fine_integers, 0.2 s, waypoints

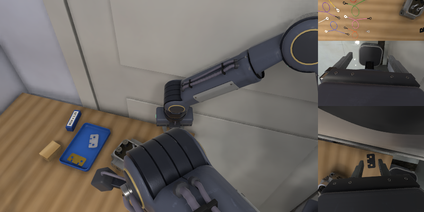R 550 -334 849, 9 -22 -97, -93 -38 0, 43. L 445 23 1066, 0 0 -100, 0 -100 0, 110. Camera 410 126 1512, 25 -61 -75, -93 -38 -1
55030,-33432,84906,24835,-16682,3059,4345,44534,2258,106595,-31404,-7,30,11000

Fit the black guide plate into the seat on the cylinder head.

55040,-33375,84502,24849,-16657,3049,4345,44531,2283,106598,-31412,-12,15,11000
